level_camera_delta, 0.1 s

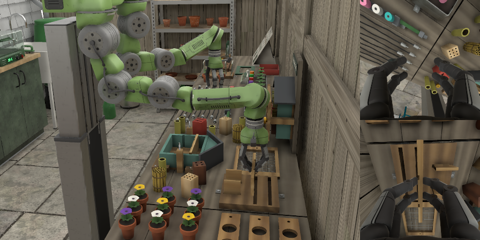R 238 652 1261, 1 100 -1, -98 1 19, 4, tips 19 -9 146, 18 11 146, -18 10 146, -18 -10 146. L 158 560 1976, 0 100 0, 30 0 -95, 56, tips 18 36 147, 18 -36 146, -18 -36 146, -18 36 146. Base. Camera 771, -1 35 94, 100 3 0

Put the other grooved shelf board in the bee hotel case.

R481451505500500498496t500515493i500479490m500480491r500519491 L499500500500500500499t500500500i500500500m500500500r500500500 B500500500
